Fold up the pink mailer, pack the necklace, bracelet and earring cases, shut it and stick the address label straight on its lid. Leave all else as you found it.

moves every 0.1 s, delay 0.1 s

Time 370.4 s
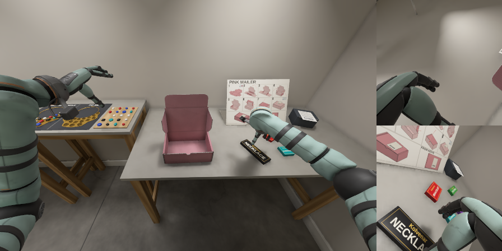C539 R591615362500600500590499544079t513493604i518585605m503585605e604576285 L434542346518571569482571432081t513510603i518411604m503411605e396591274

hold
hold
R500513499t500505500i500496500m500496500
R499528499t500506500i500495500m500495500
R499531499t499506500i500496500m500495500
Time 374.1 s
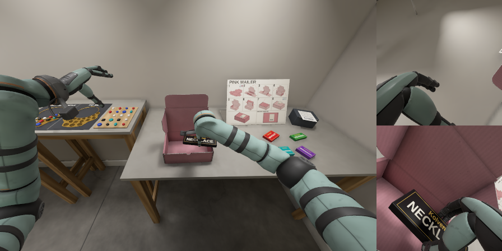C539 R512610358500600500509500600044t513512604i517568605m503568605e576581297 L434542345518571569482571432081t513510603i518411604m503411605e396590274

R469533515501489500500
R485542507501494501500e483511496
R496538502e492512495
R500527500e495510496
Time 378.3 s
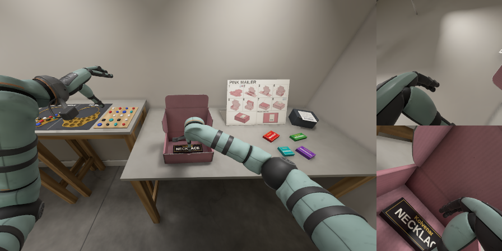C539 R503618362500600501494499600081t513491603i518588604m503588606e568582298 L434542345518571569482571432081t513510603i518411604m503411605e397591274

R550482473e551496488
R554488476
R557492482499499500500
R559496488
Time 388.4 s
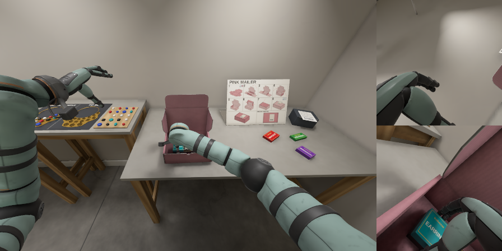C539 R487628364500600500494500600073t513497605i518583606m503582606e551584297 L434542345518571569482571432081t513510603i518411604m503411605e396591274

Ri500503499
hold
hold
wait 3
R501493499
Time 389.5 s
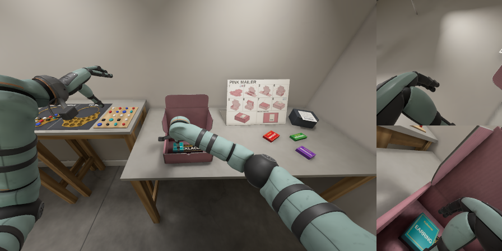C539 R490618363500600500493500600081t513490603i518586605m503589606e553581298 L434542345518571569482571432081t513510603i518411604m503411605e397591274

R552481486499497501500
R559491481499496501500
R559493476500496501500
R558493476499496501500
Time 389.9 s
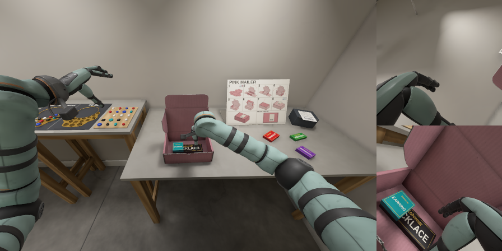C539 R512611357498600501488499599081t513490603i518586605m503589606e575582296 L434542345518571569482571432081t513510603i518411604m503411605e396591274

R559500485499495501500
R556509498499494501500
R548520515499495501500
R537526526499496501500
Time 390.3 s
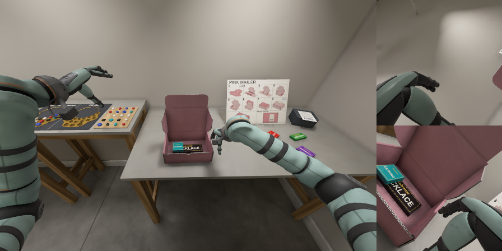C539 R536613354496600500480499598081t513490603i518586605m503589606e598584286 L434542346518571569482571432081t513510603i518411604m503411605e396591274

R524523526500497500500
R514516519
R506507509
R502501501500500500500
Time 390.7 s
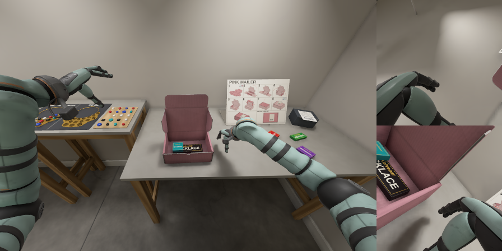C539 R546622364496600499477500597081t513490603i518586605m503589606e600586283 L434542346518571568482571432081t513510603i518411604m503411605e396591274

hold
hold
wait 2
R499498500
R498498500 L501498499
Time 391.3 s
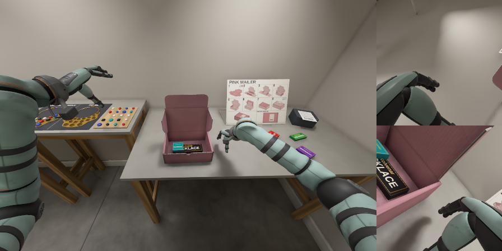C539 R546623364496600499477500597081t513490603i518586605m503589606e599587284 L434542346518571569482571432081t513510603i518411604m503411605e396591274

R499499499
hold
hold
hold
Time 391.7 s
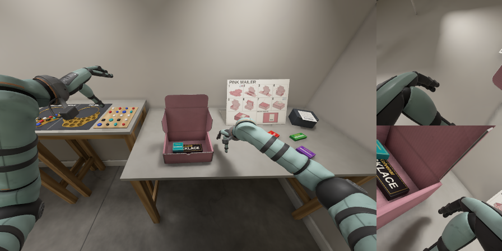C539 R545623364496600499477500597081t513490603i518586605m503589606e599587284 L434542346518571569482571432081t513510603i518411604m503411605e396591274

B505497500
B515489501
B527480501
B536472502
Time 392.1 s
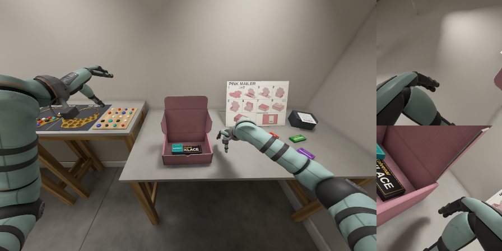C538 R546622365496600500477499597081t513490603i518586605m503589606e600587285 L434541347518570569483571432081t513510603i518411604m503411605e397591275

B542469502
B541469502
B536473501
B526480501
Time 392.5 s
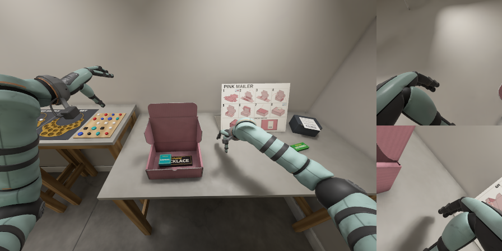C539 R545623363495600499476500597081t513490603i518586605m503589606e598586282 L434542345517571568482570431081t513510603i518411604m503411605e395590272

B514490501
hold
hold
R498497498
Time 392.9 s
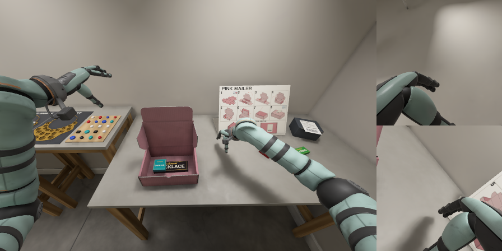C539 R545622364496600499477500597081t513490603i518586605m503589606e599587284 L434541345518570569482571432081t513510603i518411604m503411605e396590274

hold
L503500503
hold
hold
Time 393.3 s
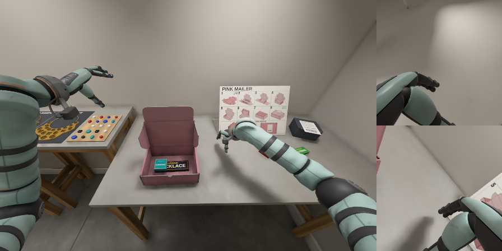C539 R545623364495600499476500597081t513490603i518586605m503589606e599587284 L434542346518571568482571432081t513510603i518411604m503411605e396591274

hold
hold
R503498499
R518495500500497500500
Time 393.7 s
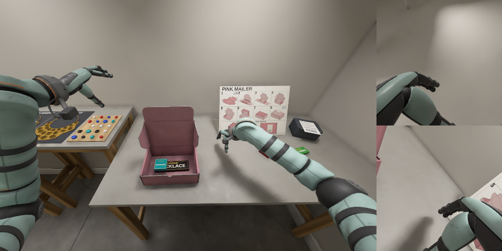C539 R546622364496600499476500597081t513490603i518586605m503589606e599587284 L434542346518571569482571432081t513510603i518411604m503411605e396591274

R535491500501494500500
R549489499501491499500
R558489498501490499500 L500497498
R561489498500490499500 L499498498500499500500
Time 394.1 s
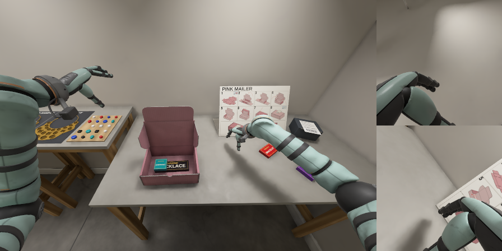C539 R562619364497600500466499594081t513490603i518586605m503589606e607583279 L434542346518571569482571432081t513510603i518411604m503411605e396591274

R561490498500491498500
R560489498501491498500 L499499499
R560486498501492498500 L499498499
R559485498500493498500 L499498499
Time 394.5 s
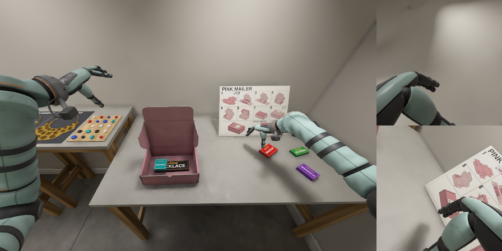C539 R589615364498600500454499589081t513490603i518586605m503589606e616578273 L434541346517571569483571431081t513510603i518411604m503411605e396591274

R555487497500493499500 L499498499
R539498497500495499500
R522508498500497499500 L498498499500499500500
R509508499
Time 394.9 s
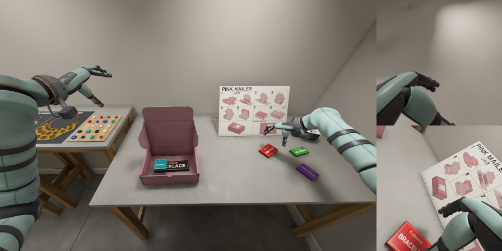C539 R610613363499600500446499584081t513490603i518586605m503589606e617574272 L433541346517571569483571431081t513510603i518411604m503411605e396590274

R502502499
hold
hold
L500499498
R499501499t500502501i500499500m500498500
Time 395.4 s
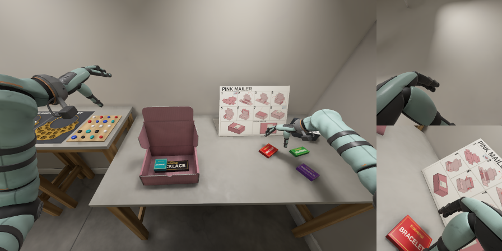C539 R611614363499600500446499584081t513490603i518586605m503589606e617575273 L433541346517571569483571431081t513510603i518411604m503411605e396590274

R498513499t500504501i500497500m500496500
R498526498t500504501i500498500
R498530498t500504501i500500499m500496500
R498528497t500504500i500502498m500496499
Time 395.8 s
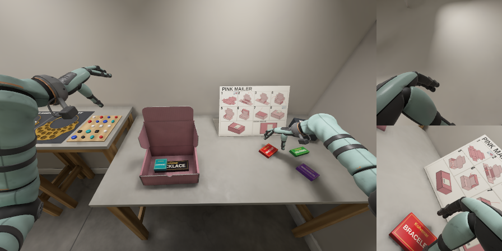C539 R611621363499600500446500584077t513493604i517580607m503586606e616578273 L433541346517571569483571431081t513510603i518411604m503411605e396590274

R498523498i500503498m500496500
R498518498t500502500i500508498m500495500
R499510498t500503499m500495500
Rt500504500m500495500
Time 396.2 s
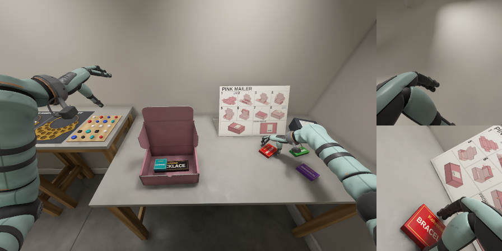C539 R610633363499600500446500584071t513497605i517582606m503580605e613584273 L433541346517571569483571431081t513510603i518411604m503411605e396590274

Rm500495500
Rt500505500m500495500
Rm500495500
Rt500504500m500495500
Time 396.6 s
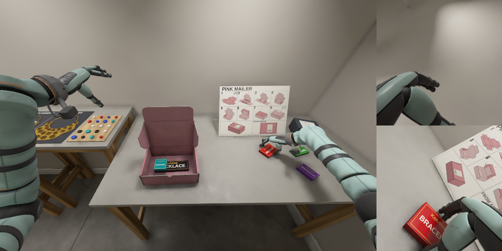C539 R610633363499600500446500584065t513503605i517587605m503574605e613584273 L433541346517571569483571431081t513510603i518411604m503411605e396590274

Rt500504500m500495500
Rt500504500m500495500
Ri500498501m500499500
Rt500512500i500492502m500497499
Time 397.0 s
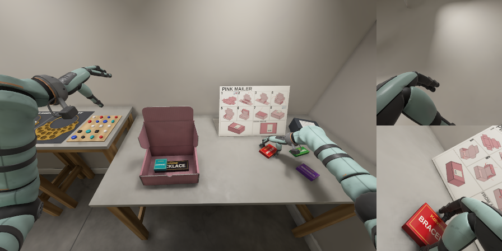C539 R610633363499600500446500584061t513505605i517587605m503570606e613584273 L433541346517571569483571431081t513510603i518411604m503411605e396590274

Rt500520499i500487503m500494499
Rt500520498i500488502m500492498
Ri500491501m500488498
R499497499i500494500m501485497
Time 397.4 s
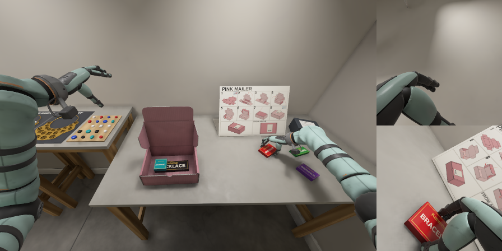C539 R611633363499600500446500584051t514511605i517576608m503573605e613584273 L433541346517571569483571431081t513510603i518411604m503411605e396590274

Rt500516497
Rt499517497
hold
hold
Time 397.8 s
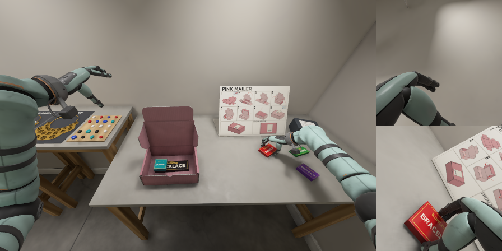C539 R610633363499600500446500584050t514510605i517574607m503572605e613584273 L433541346517571569483571431081t513510603i518411604m503411605e396590274

hold
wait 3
R499497498
hold
hold
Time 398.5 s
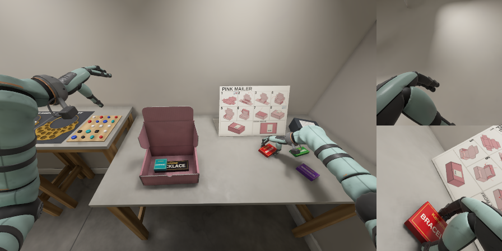C539 R610633363499600500446500584050t514510605i518574607m503572605e613583273 L433541346517571569483571431081t513510603i518411604m503411605e396590274

hold
R495482498
R486468496499501499500
R467470492499502499500
R450478487498503499500
